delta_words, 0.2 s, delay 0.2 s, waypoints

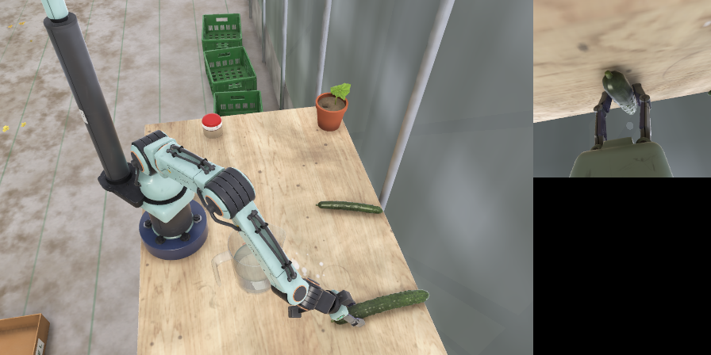R 195 900 411, 59 79 18, -29 0 96, 36. Camera 920, 0 74 67, 100 0 0

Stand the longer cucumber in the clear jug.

R left 1 tipaway 0 close 11
